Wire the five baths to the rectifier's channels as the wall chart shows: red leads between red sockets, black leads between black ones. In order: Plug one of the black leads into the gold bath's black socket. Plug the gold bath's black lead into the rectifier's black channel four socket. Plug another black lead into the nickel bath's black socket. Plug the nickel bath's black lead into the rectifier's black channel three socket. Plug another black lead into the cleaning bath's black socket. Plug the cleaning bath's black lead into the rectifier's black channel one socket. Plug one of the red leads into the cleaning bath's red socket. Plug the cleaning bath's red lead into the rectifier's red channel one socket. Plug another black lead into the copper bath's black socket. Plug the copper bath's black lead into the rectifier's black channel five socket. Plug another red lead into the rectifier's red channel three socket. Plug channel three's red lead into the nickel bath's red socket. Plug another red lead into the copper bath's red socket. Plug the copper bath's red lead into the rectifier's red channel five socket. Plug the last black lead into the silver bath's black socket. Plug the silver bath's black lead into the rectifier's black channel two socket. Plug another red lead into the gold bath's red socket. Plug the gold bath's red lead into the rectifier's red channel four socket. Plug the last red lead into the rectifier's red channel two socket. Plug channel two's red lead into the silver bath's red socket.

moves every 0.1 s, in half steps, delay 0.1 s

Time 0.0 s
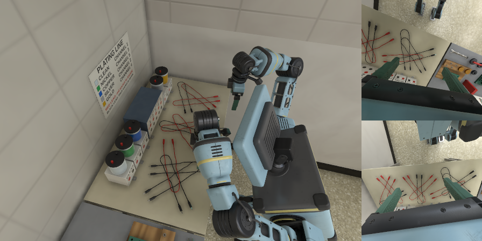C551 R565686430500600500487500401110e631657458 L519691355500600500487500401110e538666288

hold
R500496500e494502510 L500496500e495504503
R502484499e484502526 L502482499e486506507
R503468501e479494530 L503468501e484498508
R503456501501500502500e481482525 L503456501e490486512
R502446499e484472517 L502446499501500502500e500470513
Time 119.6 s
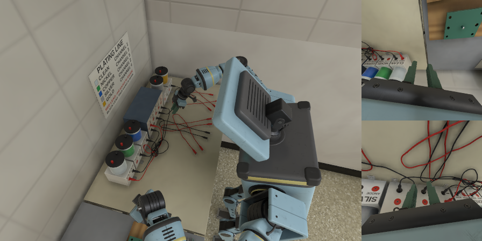C551 R490756473459590486533500406026e585687498 L458726315465590525442500419025e515677235

R534496443500440500500
R534502443499442498500
R531502441500442500500
R533504439500440500500
R533504441500440500500e482500495
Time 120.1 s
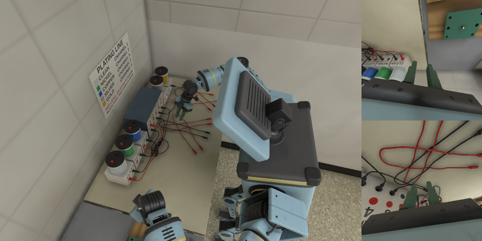C551 R499756457473590467578500437026e585688498 L458726315465591525442500419025e515677235

R531506441500440500500e475498492
R529508442500442500500
R531512441499442498500
R530510444500442500500
R529510446500440500500
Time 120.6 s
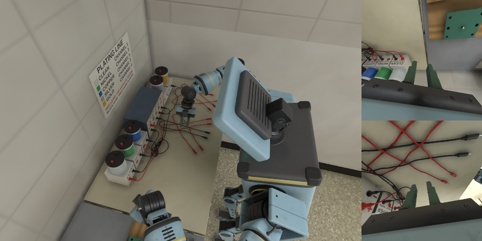C551 R507758441495591458599500487026e577690496 L458726315465591525442500419025e515677235

R527512447500440500500e453500482
R525514447500442500500
R528516444500442500500
R531522439500446500500
R531532439500464500500
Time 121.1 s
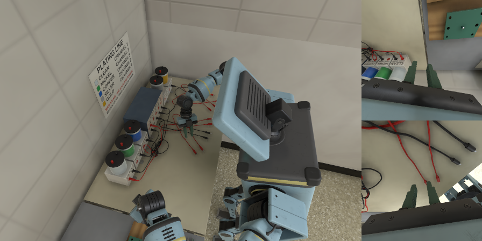C551 R515762426518591461591500541026e564692490 L458726315465591525442500419025e515677235

R530536444500482500500
R519526464
R507512488500498500500
R502504499
R500502500
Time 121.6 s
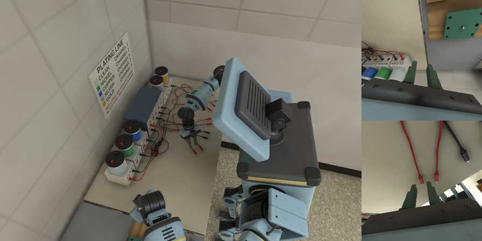C551 R520769417523591464585500553026e560695487 L458726315465591525442500419025e515677235

hold
hold
R504516493
R506534486500498500500e490510493
R510542483
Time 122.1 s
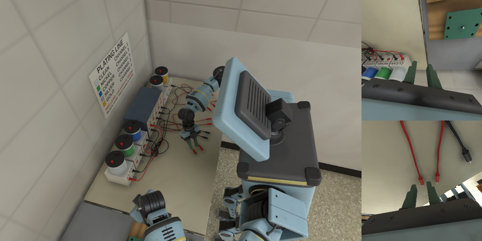C551 R521772415523591464584500554026e559696486 L458726315465591525442500419025e515677235

R508538483 L500500500
R505528488
R503512495
hold
R499504498
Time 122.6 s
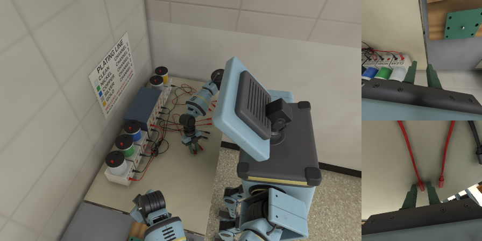C551 R522778413523591464584500554025e558699485 L458726315465591525442500419025e515677235

hold
hold
R500504500500500500475
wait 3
R500500500
R495476505
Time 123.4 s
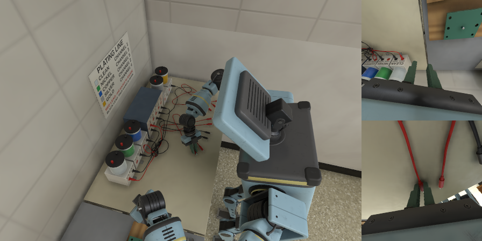C551 R522778413523591464584500554011e558699485 L458726315465591525442500419025e515677235

R488450516500504500500
R474432532500518500500e524462520
R467434545500534500500e534462524
R465446547500548500500e543470527
R468462542499556498500e542480524
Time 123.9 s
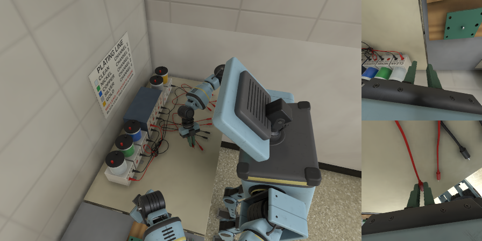C551 R516764420516591461593500538011e565691490 L458726315465590525442500419025e515677235

R470470540500558500500
R469472538500558500500
R470476540500558500500
R468476540500558500500
R466478543500558500500e528484511
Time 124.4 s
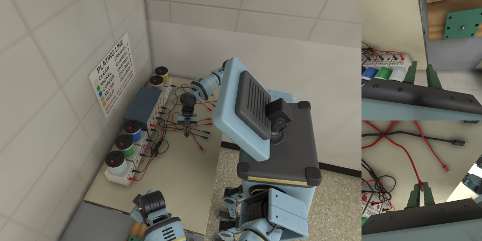C551 R507756431493591458599500484011e575688495 L458726315465591525442500419025e515677235

R464480543500558500500e523482508
R464482543500558500500
R464484543500558500500
R465486545502558499500
R464488543502560499500
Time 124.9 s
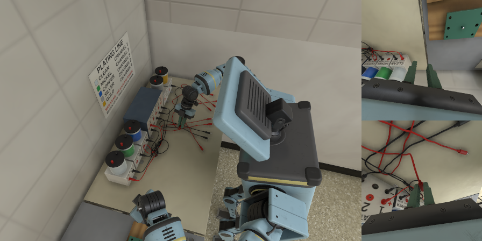C551 R497750444471591469573500431011e580685497 L458726315465591525442500419025e515677235

R464490541500560500500
R464492541500558500500e493488498
R466494541500558500500e488484495
R468498540500560500500
R467500538500560500500
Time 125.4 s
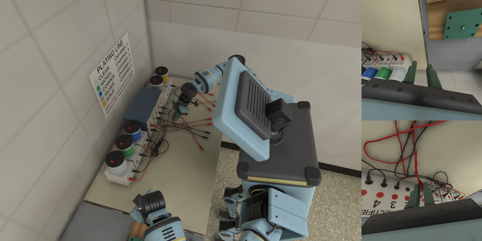C551 R487748455459590489525500403011e577682496 L458726315465590525442500419025e515677235

R468506536500560500500
R465508539500560500500
R462516542500554500500
R461536540500536500500e462508484
R466548534500518500500
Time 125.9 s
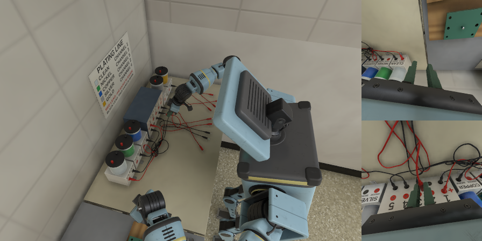C551 R479751465459591508479499402011e568683492 L458726315465591525442500419025e515677235

R479536520
R492514508501502502500
hold
hold
hold
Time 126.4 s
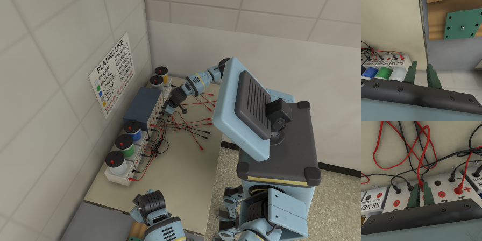C551 R475757469458590511474500403011e566685491 L458726315465590525442500419025e515677235

hold
R488498501
R474494505501502502500
R469496507
R471498506
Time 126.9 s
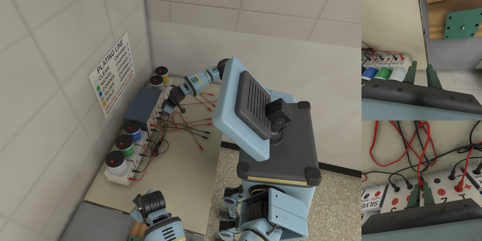C551 R471757470458590511474500404011e563686489 L458726315465591525442500419025e515677235

R478500504
R485500504
R487500506
R488500503
hold
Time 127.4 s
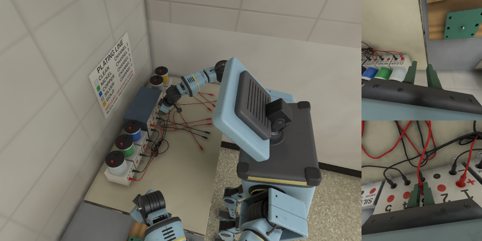C551 R467757471458590511474500404011e560686487 L458726315465590525442500419025e515677235

hold
hold
R485500504
R475500507
R475500507
R473502508
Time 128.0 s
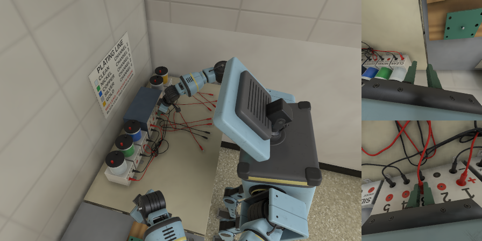C551 R464757471459591511474500404011e558687486 L458726315465590525442500419025e515677235

hold
R483500505
R492500502
R502500499e510492506
R504500499
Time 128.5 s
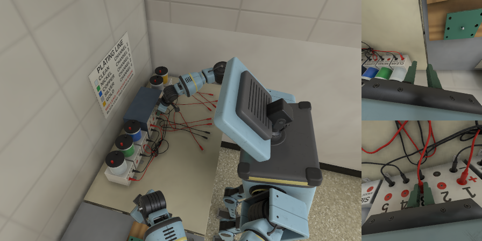C551 R464757471459590511474500404011e558686486 L458726315465591525442500419025e515677235

hold
hold
hold
R502500499500500500515
hold
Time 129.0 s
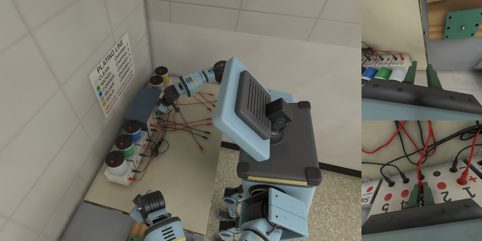C551 R464757471458590511474500404013e559686486 L458726315465591525442500419025e515677235

hold
hold
R504496499
R519478493
R535462484500498500500
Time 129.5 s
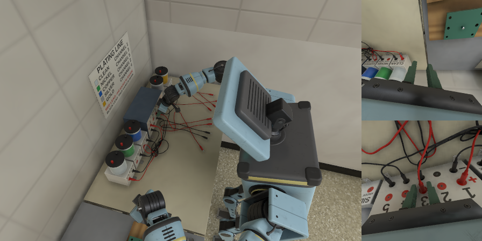C551 R465756471458590511474500404026e560685487 L458726315465591525442500419025e515677235

R556458470500484500500
R570468460500466500500
R566480463499454498500e560490529
R553490466499446498500e548496522
R545498469499442498500e545502519
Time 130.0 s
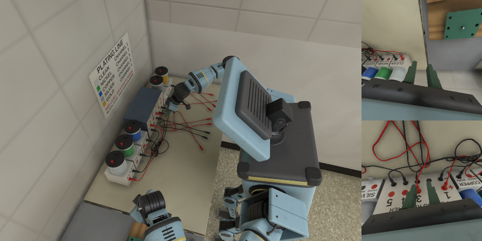C551 R481748463457590500500500400026e574682494 L458726315465591525442500419025e515677235

R545502469500442500500e537506514
R545502469500442500500e537504513
R549510468499442498500e530510510
R547506466499442498500e523508508
R547510466500442500500e514510504
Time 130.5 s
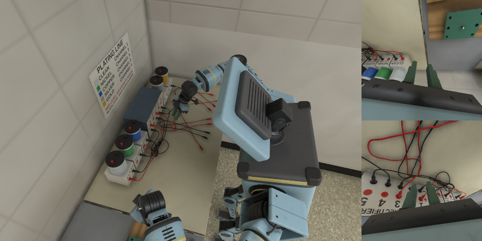C551 R493749454463590478551500414026e583684497 L458726315465590525442500419025e515677235

R547510466500442500500e514508504
R547510466500442500500e509508502
R546514464500442500500e500510500
R546516464500442500500e496508499
R546520464499442498500e491510498
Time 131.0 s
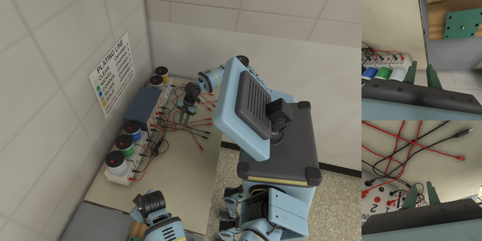C551 R507753443482590461591500458026e584686498 L458727315466591525442500419025e515678235

R543516467500442500500e486506496
R541518468500442500500
R541520468500442500500
R538520466500442500500
R539522468500444500500
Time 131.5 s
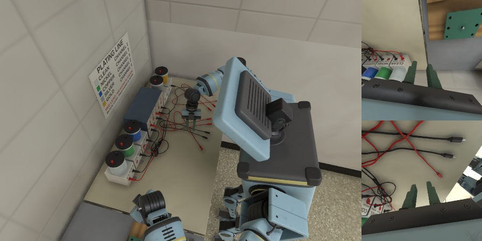C551 R518758434505591458599500511026e579689497 L458726315465591525442500419025e515677235

R540526466500444500500e468506488
R544530463500446500500
R543538459500464500500
R541544461500482500500
R527532476
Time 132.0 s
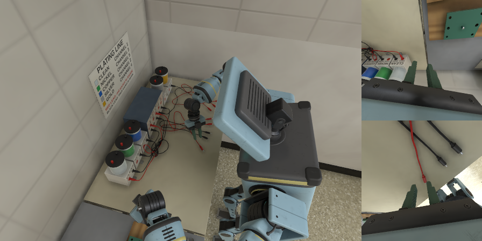C551 R528766425520591463588500547026e573692494 L458726315465591525442500419025e515677235

R510514491500498500500
hold
hold
hold
R502516493
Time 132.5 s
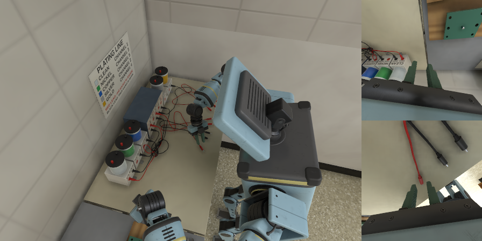C551 R531769423521591463588500548026e572693494 L458726315465591525442500419025e515677235

R506534484
R509544481
R508540483e485514492
R506528490e488506495
R501512496
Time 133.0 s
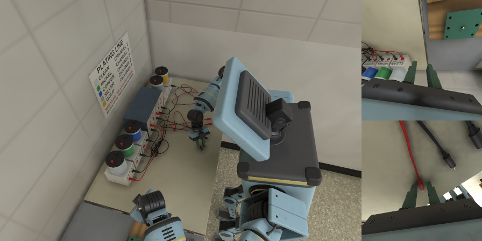C551 R532778419521591463587500548026e569697492 L458726315465591525442500419025e515677235

hold
hold
hold
R502504499500500500475
hold
hold
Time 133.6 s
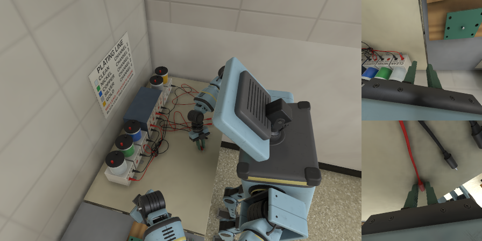C551 R532778419520591463588500548011e569697492 L458726315465591525442500419025e515677235

hold
R499500498
R490478494
R478452489500504500500
R455440481500518500500
R439442474500534500500
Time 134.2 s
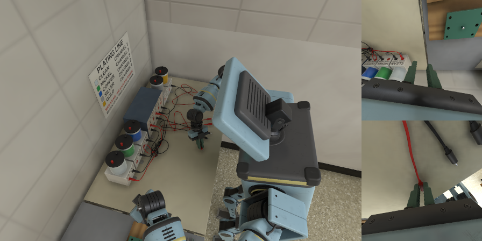C551 R529771418519591463589500546011e567694491 L458726315465591525442500419025e515677235

R437456474500548500500
R444468478500554500500e488480493
R447476480500558500500e485480492
R446480478500558500500e483484490
R445486476500558500500e480488489
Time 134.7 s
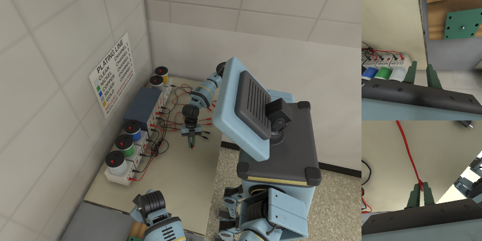C551 R513761411500591458600500500011e562689489 L458726315465591525442500419025e515678235

R442484477500558500500e475486484
R442488477500558500500e469486480
R441490475500558500500e464486475
R439490474500558500500
R439492475500558500500
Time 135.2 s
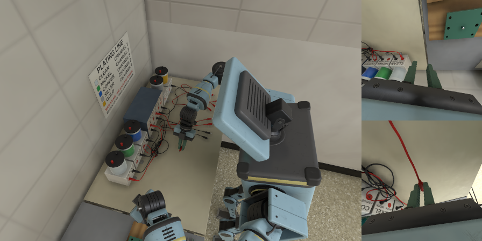C551 R497758405479591464586500449011e553686482 L458726315465591525442500419025e515678235

R439494475500558500500
R439496475500560500500
R439498475500560500500
R439500475501558502500
R444504476500558500500e452502439
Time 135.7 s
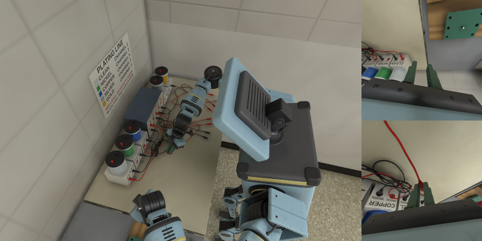C551 R481757398463591480547500412011e540686470 L458726315465591525442500419025e515677235

R445508476500558500500e454502434
R446508478500558500500e456508431
R446512478500558500500e459514428
R442520477500556500500
R435524477501552502500
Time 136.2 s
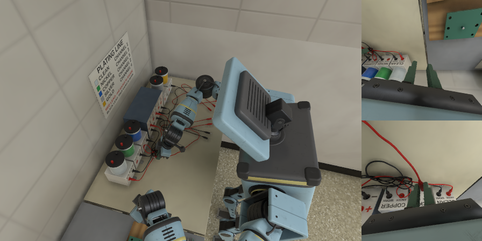C551 R465759392458591502495500400011e529689450 L458726315466591525442500419025e515677235

R443544481500534500500
R454552486500514500500
R473540493
R489518499501500502500
hold
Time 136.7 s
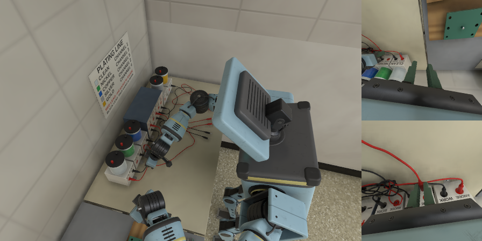C551 R454769388459591511474500403011e525697437 L458726315465591525442500419025e515677235

hold
hold
hold
R486498502
R471494506500502500500
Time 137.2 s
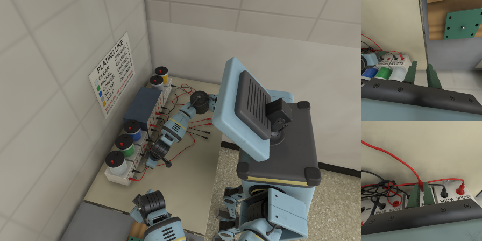C551 R452769388459590511474500403011e525698437 L458726315465591525442500419025e515677235

R465494508
R467498509501500502500e497498480
R474502505e498498484
R483500505
R488502503
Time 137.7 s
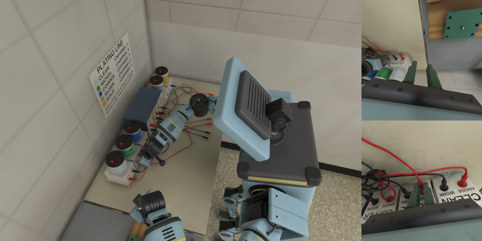C551 R445768390459590512474500404011e524698432 L458726315466591525442500419025e515677235

R487498504
hold
hold
hold
hold
R487500504
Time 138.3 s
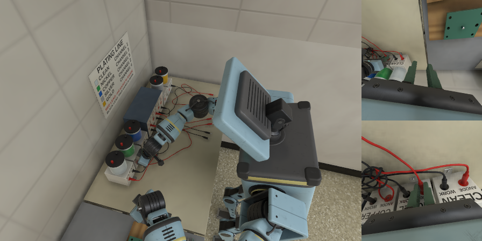C551 R444768390459590512474500404011e524698431 L458726315465591525442500419025e515677235

R477500506
R473500508
R471502508
hold
hold
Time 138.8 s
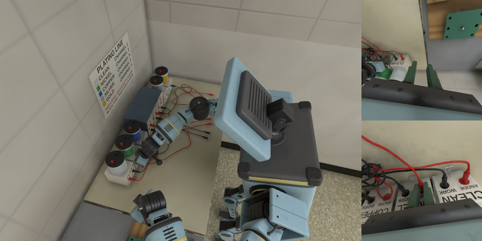C551 R442768391461591512474501404011e523700428 L459726315465590525442500419025e515677235

R489500505
R499500502
R500500500
hold
R498500501
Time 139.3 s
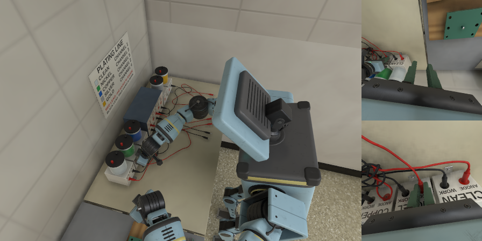C551 R442768391459590512474500404011e523699430 L458726315465591525442500419025e515677235

hold
R498500501500500500515
hold
hold
hold
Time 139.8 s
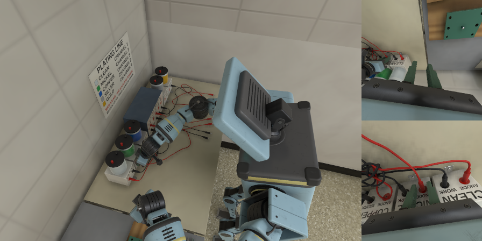C551 R442768391459590511474500404026e524699430 L458726315465591525442500419025e515677235

R504496501
R520480505
R539462512500498500500
R560456529500488500500e520456586
R576460543500474500500e532454607
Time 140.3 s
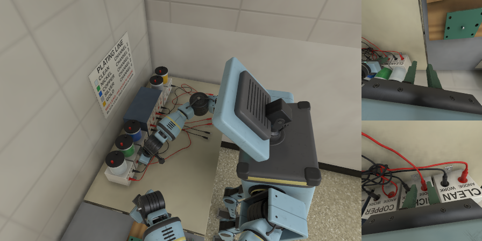C551 R448763392458590511475500403026e526693441 L458726315465591525442500419025e515677235

R573472546500458500500e543466608
R562484543500448500500e546480597
R552490537499444498500
R547494535499442498500
R545492533500442500500
